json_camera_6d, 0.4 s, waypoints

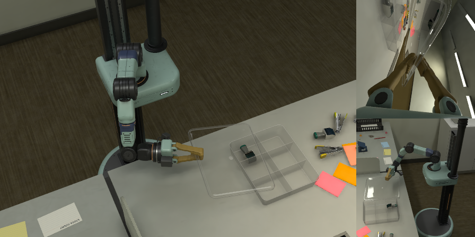R 68 113 1627, 100 3 -4, -1 -64 -77, 2. Camera 1463, -3 -64 -77
{"arm": {"position": [0.068, 0.113, 1.627], "rotation": [0.049, -0.770, 0.636, -0.007, -0.637, -0.770], "gripper": 0.002}}

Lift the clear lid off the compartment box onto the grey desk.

{"arm": {"position": [-0.030, 0.137, 1.615], "rotation": [0.194, -0.759, 0.621, 0.046, -0.625, -0.779], "gripper": 0.000}}
